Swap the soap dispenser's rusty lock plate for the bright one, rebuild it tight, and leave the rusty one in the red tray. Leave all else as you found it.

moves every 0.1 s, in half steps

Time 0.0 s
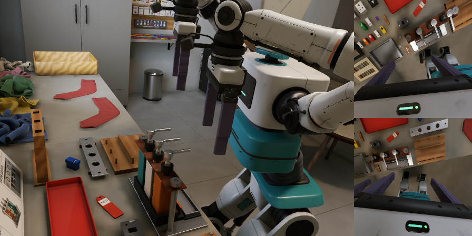C524 R505565466500600500492500600128e527511537 L526578404501600500492500600128e588524364

hold
R500494500 L500494500
R500482500e500482500 L500482500e500482500
R500466500e500464500 L500466500e500464500
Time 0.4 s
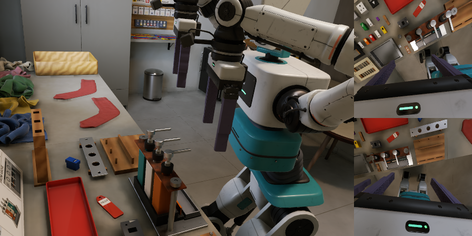C524 R505562466500600500491500600128e527509537 L526574404501600501492500600128e588523364

R500454500e500456500 L500454500e500456500
R500448500e502458498 L500448500e500454502
R500456500e500460498 L500456500e500458502
R500462500e500462500 L500462500e500460500
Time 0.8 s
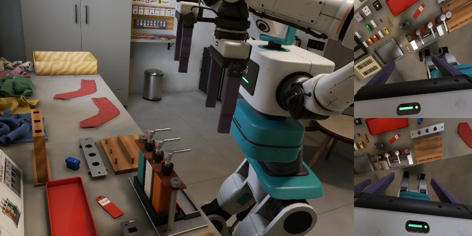C524 R505551466500600500491500600128e527500537 L526564404501600501492500600128e588513364

R500462500e500460500 L500462500e500462500
R500466500e500460502 L500466500e500462498
R500478500e497466504 L500478500e501470496
hold
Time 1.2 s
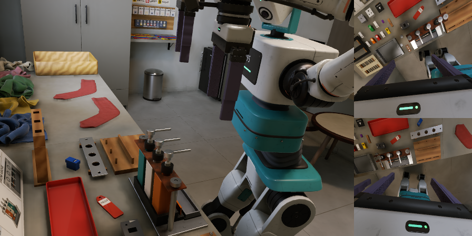C524 R505545466500600500492500600128e527491537 L526558404500600500492500600128e588505364

hold
L500500500
hold
hold
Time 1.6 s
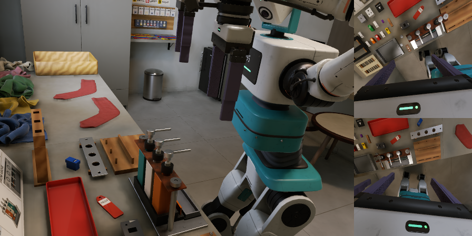C524 R505545466500600500492500600128e527491537 L526558404501600500492500600128e588505364

R500500500 B500500498
B500500493
B500500484
B500500474
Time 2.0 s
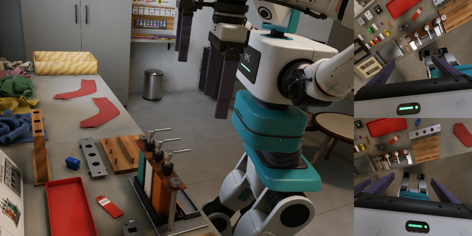C524 R505545470500600500495500600128e528491539 L523558406500600501495499600128e585505364

R500500502 L498500502 B500500466
B500500458
B500500450
B500500444
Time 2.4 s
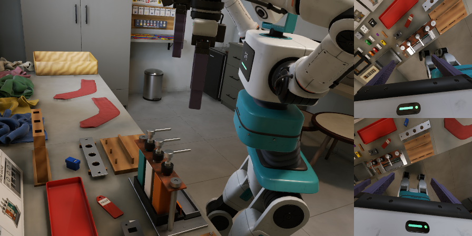C524 R503545483500600500509500600128e535491547 L512558417501600500509500600128e569505366

R500500502 B500500438
L500500502 B500500432
B500500428
B500500425
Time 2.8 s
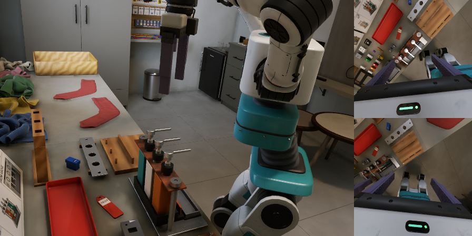C524 R504546503500600500530500595128e549491559 L499558437501600500530500595128e544504375

B500500422
B500500421
B500500421
B500500421
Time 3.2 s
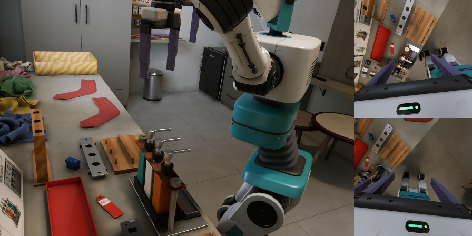C524 R510546525500600500552500585128e567491568 L489558462501600500553500585128e518504391

B500500423
B500500426
B500500430
B500500434
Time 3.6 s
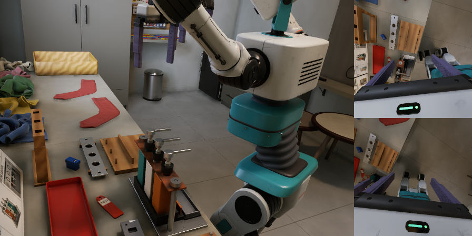C524 R520546543500600500570500571128e586491572 L486558487501600500570500571128e498504411

B500500440
B500500446
B500500453
B500500461
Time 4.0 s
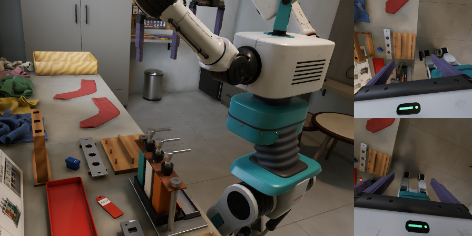C524 R530546555500600500581500559128e600491573 L487558505501600500581500559128e486504429

L500500498 B500500470
B500500478
R498500498 L498500498 B500500487
B501500495
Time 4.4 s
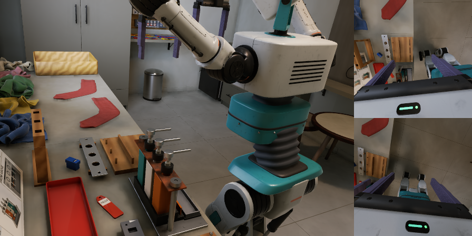C524 R534546558500600500584500554128e606491572 L488558511501600500584500554128e482505437

B507500499
B518500500
B530500500
B540500499
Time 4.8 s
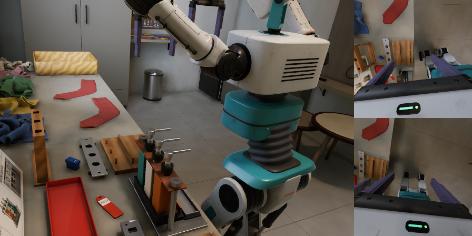C524 R529545566500600500584500554128e603491578 L483558518500600500584500554128e478505443

B549500499
B556500499
B560500499
B563500498
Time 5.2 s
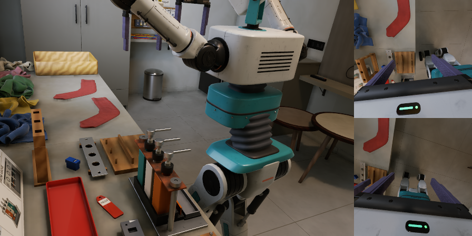C524 R515546588500600500584500554128e590491598 L469558540501600500584500554128e464505464

B563500498
B561500499
B557500499
B551500499
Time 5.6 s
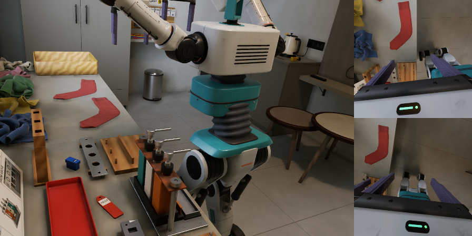C524 R501546611500600500585500553128e575491622 L455558564501600500585500553128e449505488

B542500499
B532500499
B522500500
B510500500
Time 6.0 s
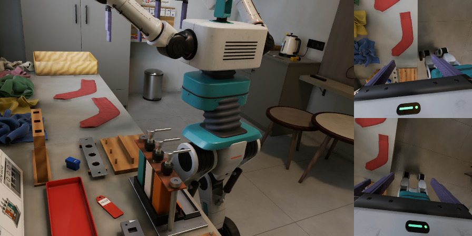C524 R494546622500600500585500553128e567491635 L448558575501600499585500553128e441505501

B502500502
B499500507
R500498498 B499500514
B500500521
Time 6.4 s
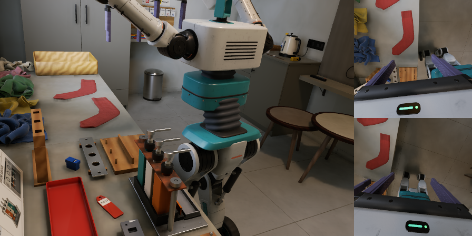C524 R493545620500600500583500555128e565491635 L448558572501600500584500555128e442505499

R498500500 L498500498 B501500528
B501500534
B500500540
B500500545
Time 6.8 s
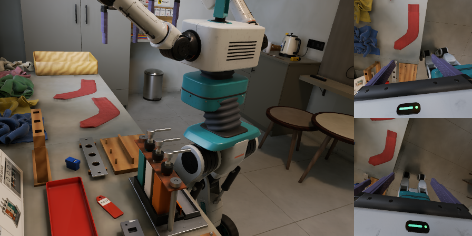C524 R485545612500600500576500565128e556491635 L446558559501600500576500565128e448505487

B500500551
B500500556
B500500561
R500500498 B500500565
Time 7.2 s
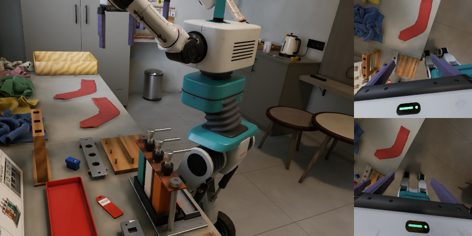C524 R475545599500600500563500577128e542491634 L446558539501600500564499577128e461505469

B500500569
L500500498 B500500572
B500500575
B500500578
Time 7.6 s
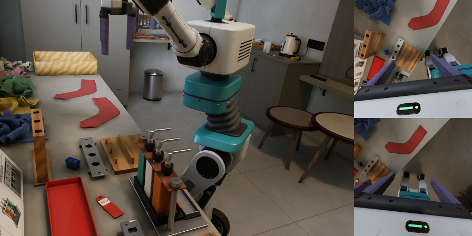C524 R467545579500600500544500590128e524491629 L452558514501600500544499590128e481505450

B500500580
B500500581
B500500582
B500500582
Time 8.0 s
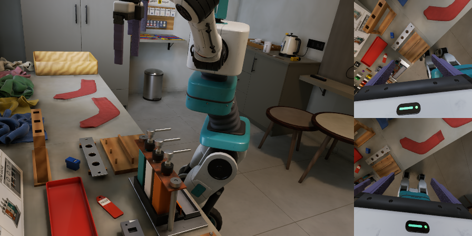C524 R463545556500600500520500598128e506491619 L465558489501600501520499598128e509505435

B500500582
B500500581
B500500580
B500500578
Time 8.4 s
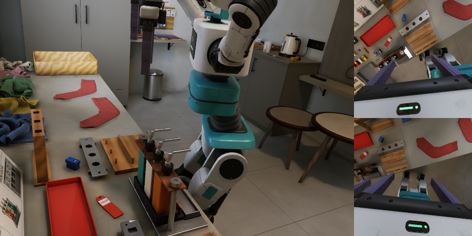C524 R465545532500600500495500600128e490491604 L483558469500600501495499600128e540505427

B500500576
B500500573
B500500569
B500500565
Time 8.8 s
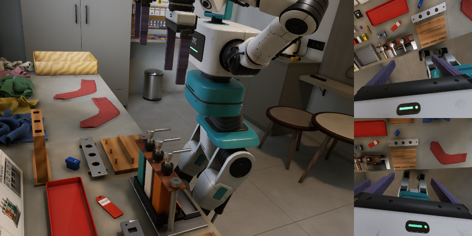C524 R471545512500600500473500596128e480491588 L504558455500600501473499596128e569505427

B500500561
L500500502 B500500557
B500500552
B500500546
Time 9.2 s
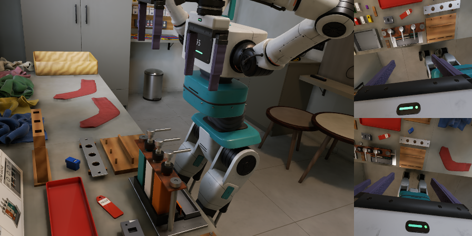C524 R479545499500600500457500590128e475491574 L521558447500600501457499590128e591505431

B500500540
B500500534
L498500500 B500500528
B500500522
